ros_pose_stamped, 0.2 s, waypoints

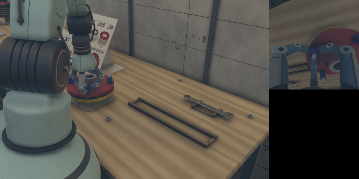R 230 218 89, -1 0 -100, 73 69 -1, 29, tips 0 -24 132, 19 11 132, -19 11 132. Base. Camera -217 -504 544, 61 63 -48, 72 -70 0
pose: {position: {x: 0.2296, y: 0.2179, z: 0.0886}, orientation: {x: -0.396, y: -0.918, z: 0.003, w: 0.002}}
gripper: {position: 0.0290}
thumb: {thumb_x: 0.0000, thumb_y: -0.0239, thumb_z: 0.1322}
index: {index_x: 0.0191, index_y: 0.0106, index_z: 0.1321}
middle: {middle_x: -0.0190, middle_y: 0.0105, middle_z: 0.1318}
base: {forward: 0.0000, left: 0.0000, turn_left: 0.000}

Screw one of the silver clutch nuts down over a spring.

pose: {position: {x: 0.2296, y: 0.2179, z: 0.0897}, orientation: {x: -0.396, y: -0.918, z: 0.003, w: 0.001}}
gripper: {position: 0.0312}
thumb: {thumb_x: 0.0000, thumb_y: -0.0244, thumb_z: 0.1321}
index: {index_x: 0.0207, index_y: 0.0113, index_z: 0.1321}
middle: {middle_x: -0.0200, middle_y: 0.0119, middle_z: 0.1328}
base: {forward: 0.0000, left: 0.0001, turn_left: 0.000}
